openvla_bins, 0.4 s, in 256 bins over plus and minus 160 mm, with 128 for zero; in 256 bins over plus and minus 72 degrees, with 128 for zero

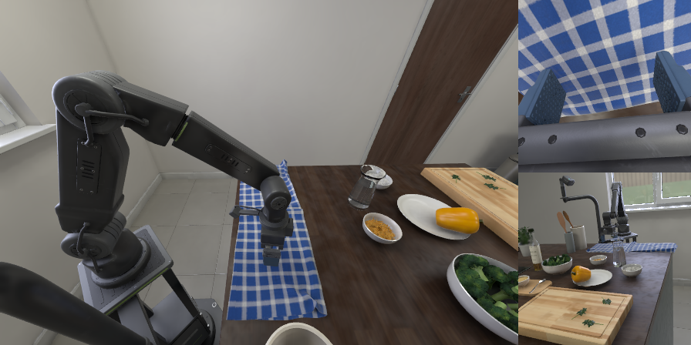R 35 193 474, 0 80 60, 11 -59 80, 94. Camera 492, 0 -81 -59

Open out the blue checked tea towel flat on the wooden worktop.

131 168 115 127 120 122 255
